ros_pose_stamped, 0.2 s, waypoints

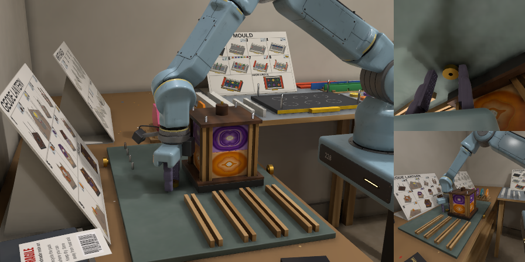R 619 31 27, 0 0 -100, -50 -87 0, 38. Base. Camera 806 905 406, -25 -92 -29, -97 26 0
pose: {position: {x: 0.6188, y: 0.0310, z: 0.0274}, orientation: {x: 0.966, y: -0.257, z: 0.000, w: 0.002}}
gripper: {position: 0.0376}
base: {forward: 0.0000, left: 0.0000, turn_left: 0.000}

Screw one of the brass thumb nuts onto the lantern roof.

pose: {position: {x: 0.6189, y: 0.0309, z: 0.0276}, orientation: {x: 0.966, y: -0.257, z: 0.001, w: 0.001}}
gripper: {position: 0.0012}
base: {forward: 0.0000, left: 0.0001, turn_left: 0.000}
